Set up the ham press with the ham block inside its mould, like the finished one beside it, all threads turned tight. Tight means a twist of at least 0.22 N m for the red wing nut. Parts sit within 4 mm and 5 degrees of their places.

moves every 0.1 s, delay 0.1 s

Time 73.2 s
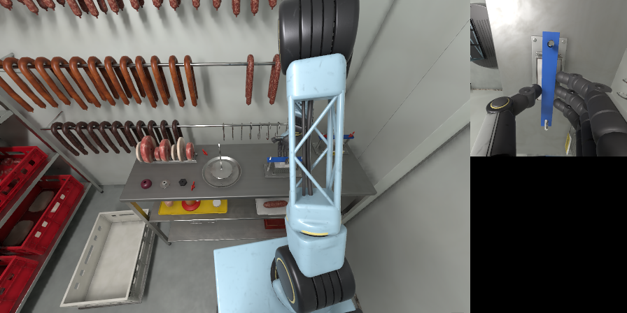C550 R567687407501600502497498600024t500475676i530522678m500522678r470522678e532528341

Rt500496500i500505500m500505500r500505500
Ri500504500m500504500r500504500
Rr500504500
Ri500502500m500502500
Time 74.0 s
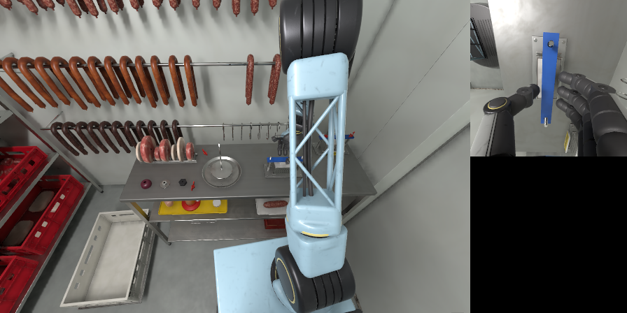C550 R566680407501600502495498600033t500471676i530527678m500527678r470527678e531524334

R461475513499492501500t500496500i500504500m500504500r500503500
R451491517499492501500t500493500i500507500m500507500r500507500
R447505518499492502500t500490500i500510500m500510500r500510500
R446513518499493502500t500489500i500511500m500511500r500511500
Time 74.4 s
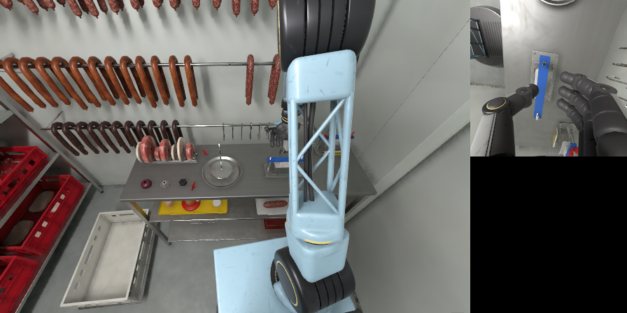C550 R550672412499600501485499599042t500466676i530532678m500532678r470532678e526523332

R447515518500493502500t500490500i500510500m500510500r500510500e478513514
R447515517500492502500t500493500
R447515517500492502500
R447515518500492502500
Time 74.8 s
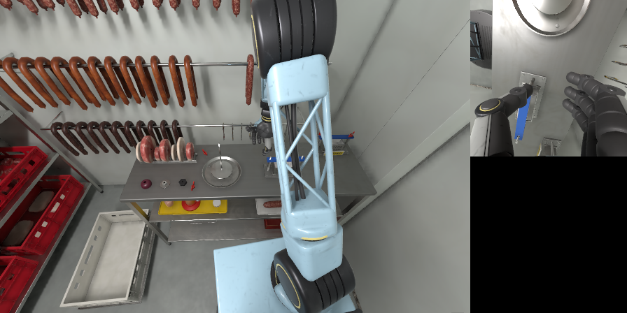C550 R529678419497600500475499597063t500456676i530543678m500543678r470542678e517529338

R448515518500492502500
R447515518500492502500
R447515517500493501500
R447515517499493501500
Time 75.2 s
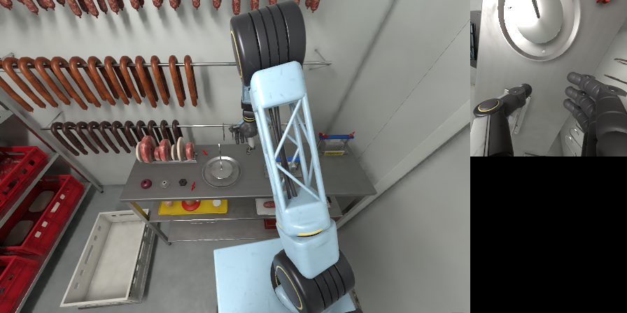C550 R507684426495600499464499593065t500455676i530543678m500543678r470543678e509536344

R447515517499492502500e476522515
R448515518500492502500
R448515518500492502500
R447515518500493502500
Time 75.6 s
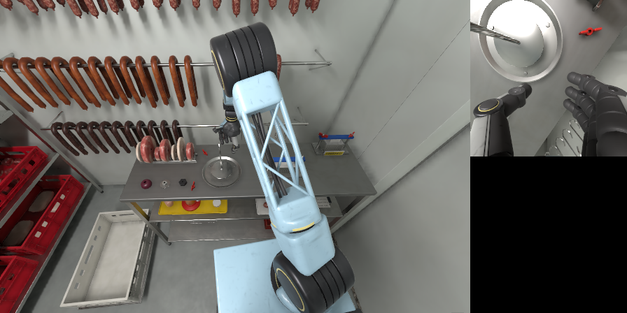C550 R486690433493600497454500589065t500455676i530543678m500543678r470543678e499546350

R447515518500493502500
R448515517500493501500
R453513515500493501500
R461511512499494501500
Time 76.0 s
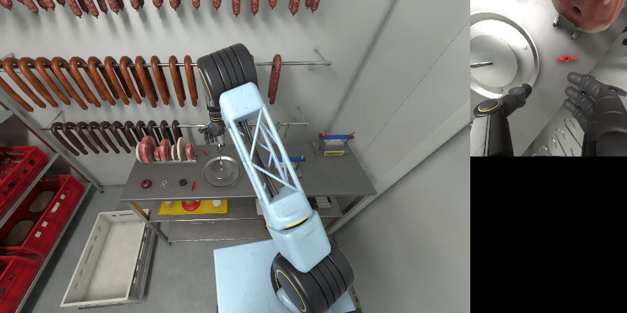C550 R465696441493600495446501584065t500455676i530543678m500543678r470543678e490558356

R475507509500496502500
R488503504
hold
R501499500
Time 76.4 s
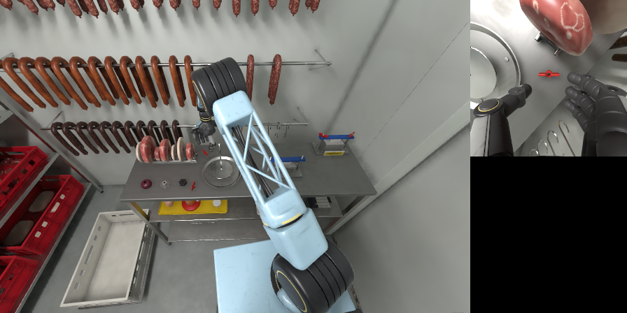C550 R456699443492599494442500581065t500455676i530543678m500543678r470543678e488562358

R501500500500500500500
hold
hold
R495508496i500499500m500499500r500499500
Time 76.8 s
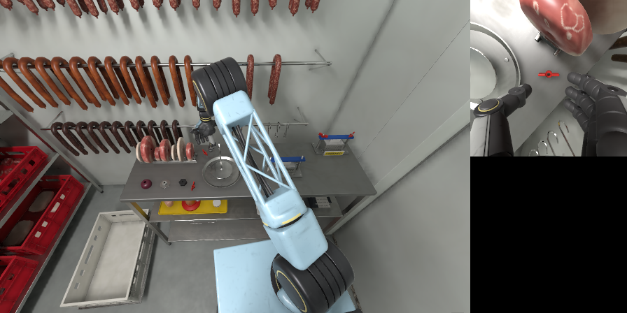C550 R456699443492599494442500581065t500455676i530543678m500543678r470543678e488562358

R491518493
R489524492
R493523494t500502500i500498500m500498500r500498500e490512502
R496519496t500501500i500499500m500499500r500499500
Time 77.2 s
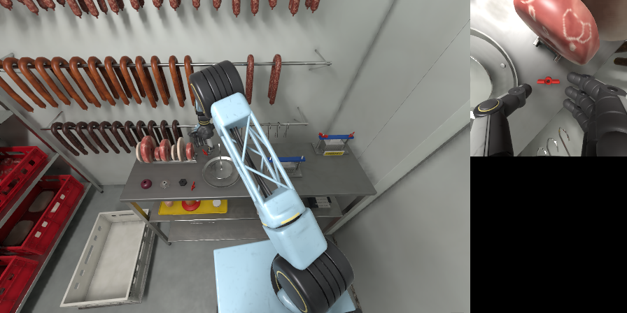C550 R453704441492599494441500581064t500455676i530543678m500543678r470543678e486565359

R498515498t500505500i500498500m500498500r500498500
R499509499t500501500
Rt500502500
Rt500506499i500496500m500496500r500496500
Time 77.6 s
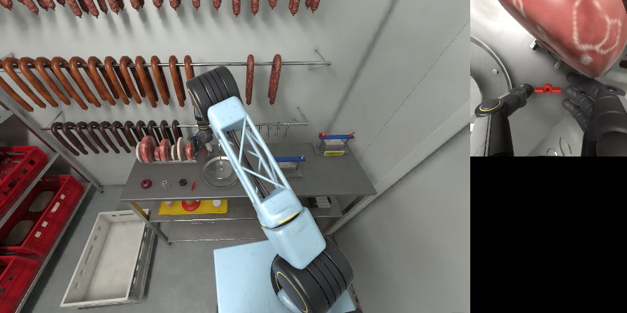C550 R451710441491599494442500581060t500458676i530541678m500541678r470541678e484568359

Rt500510498i500494499m500494499r500494499
Rt500510498i500494499m500494499r500493499
Rt500500501i500498500m500498500r500498501
Ri500497500m500500501r500497501
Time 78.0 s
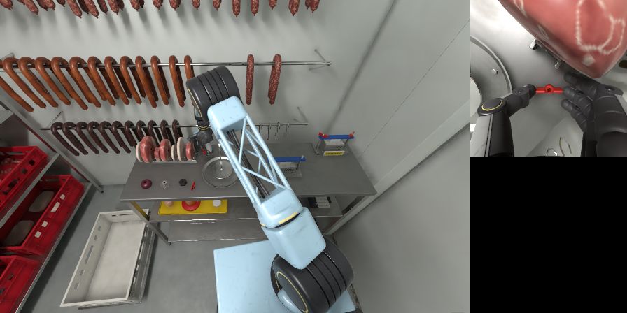C550 R451710441491599495441499581049t500464675i530536677m500537678r470537677e484568359

Ri500496501r500497501
Rr500496501
Ri500497501
Ri500498500m500500499r500495500
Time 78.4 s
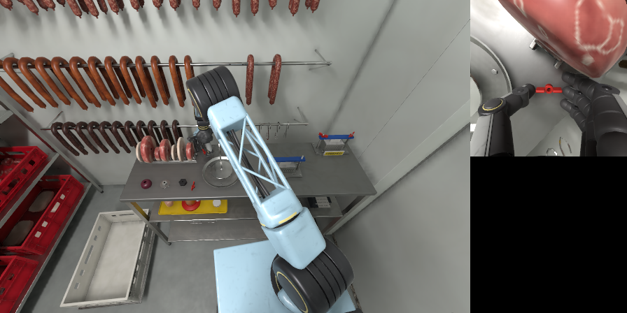C550 R451710441491599495441499581052t500462676i530532678m500537679r470536678e484568359

Rr500495500
Rt500503500i500498500m500498500r500499500
Rt500507498i500496499m500496499r500498499
Rt500512497i500494498m500493499r500495499
Rt500512497m500493499r500494499
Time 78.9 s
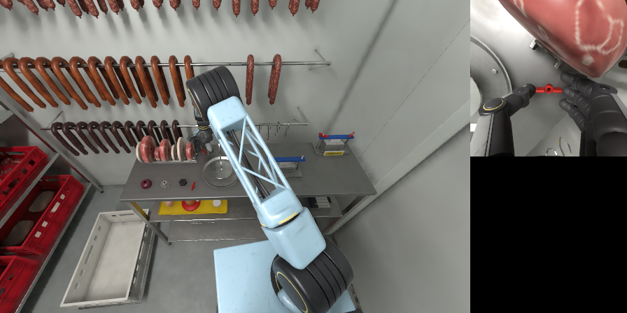C550 R451710441491599495441499581048t500465676i530528678m500536678r470534677e484568359

Ri500496499m500491499r500494500
Ri500497500m500488498
Rt500509498i500497500m500487497r500498500
Rm500486497
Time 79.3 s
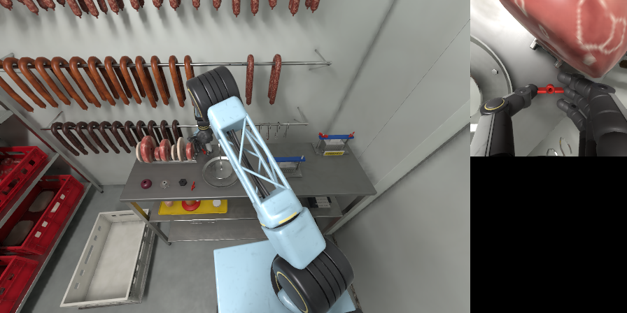C550 R451710441491599494442500581047t500468675i530523677m500538678r470528677e484568359

R502499499
R510489497500499500500
R520478494500498500500
R533471490500496500500t500508498m500487498r500499500
R542474486499495500500
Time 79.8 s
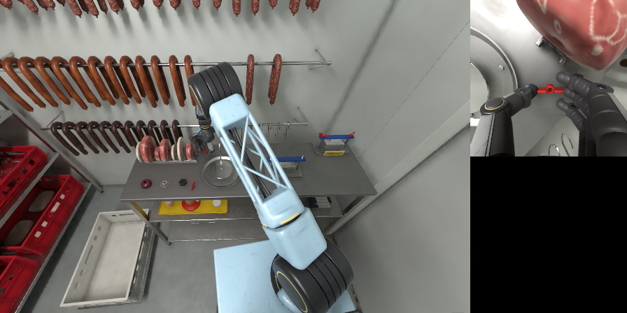C550 R455707439492599494440499580047t500468675i530522676m500538678r470528677e487563358

R548478485499494500500
R549479484499493500500t500507499
R549480484499493500500m500488498
R549481484499494500500e525475488
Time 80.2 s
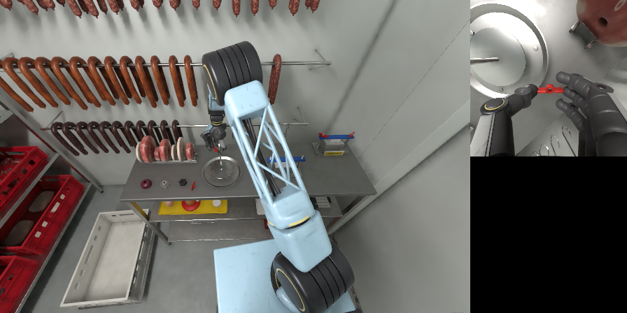C550 R473697433492599494434499575047t500467675i530522676m500538679r470527677e498551354

R549481484499494499500t500507499i500501501
R549480484499493499500t500506498m500490498r500501500
R549480484500493499500t500505498m500491498
R550481485500493500500t500504499i500501500
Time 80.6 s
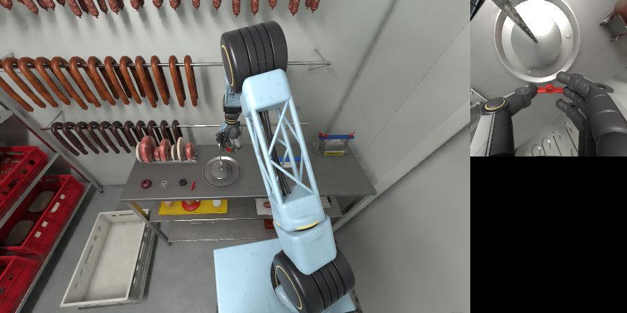C550 R493689427493599493427500569047t500467676i530523677m500538679r470527677e509540349

R549481484499494500500m500490498r500501500
R549481484499494500500t500506499m500489498
R549481484499494499500t500507499i500499500r500499500
R549481484499493499500t500508498r500499500
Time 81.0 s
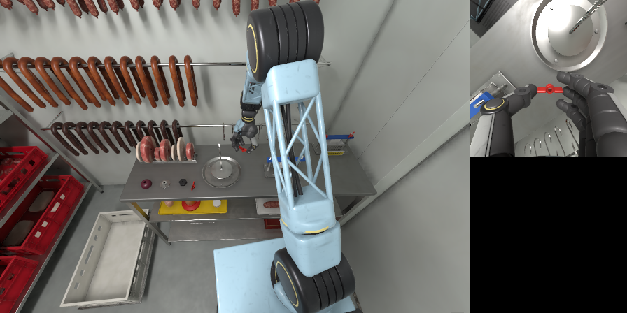C550 R513682420493599492421499562047t500466676i530524677m500537678r470528677e521532343

R549481484499493499500m500489498
R549482485500493500500
R549484484500494500500e519488485
R546488485499494500500t500506499m500490498
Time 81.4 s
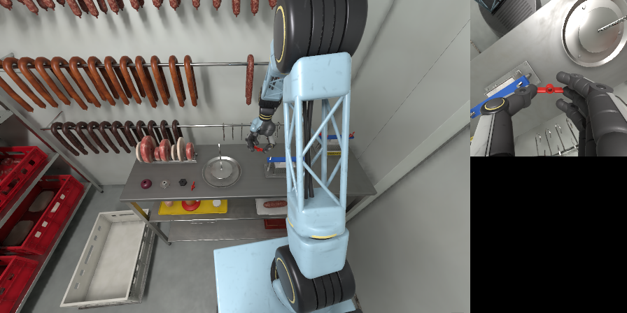C550 R532674414494599492416499554047t500467675i530523677m500537678r470527677e531525336

R535500488499495499500
R523509493499496499500
R510510496t500506499i500501500r500501501
R503505499
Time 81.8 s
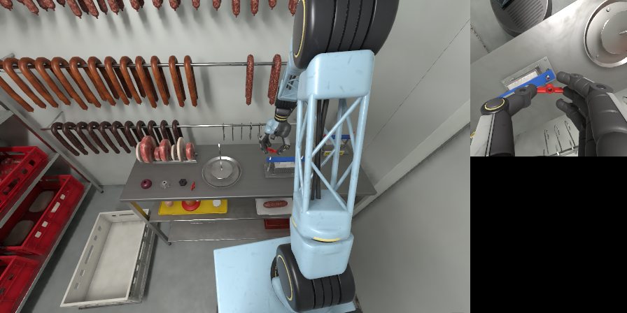C550 R547673409495599491412500547047t500466676i530522677m500537678r470527677e536523334

Rt500505499
Rm500491498
hold
hold
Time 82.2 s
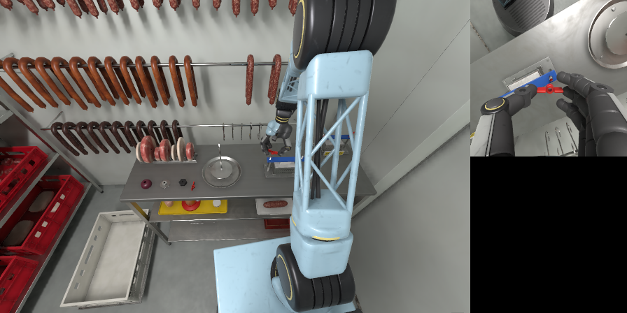C550 R548674409495599490412500547047t500466676i530523677m500537678r470528678e537524334

hold
Rt500504499
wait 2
R496503496
R493507492t500506499m500490498
R494508492
